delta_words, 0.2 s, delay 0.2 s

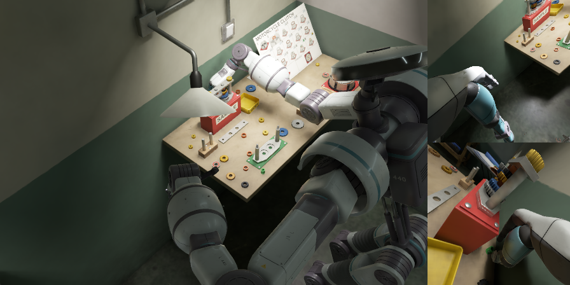R -75 1377 1593, -26 96 7, -79 -17 -59, 14, tips 21 34 153, 23 82 155, 9 55 93. L -159 1193 810, 15 97 -20, 58 -25 -78, 119, tips 22 14 152, 30 -130 154, 6 -130 154. Base. Camera 1428, -5 73 68, 100 6 0

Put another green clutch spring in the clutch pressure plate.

R down 16 near 1 open 1t500500500i500501500m500500500 B500500500
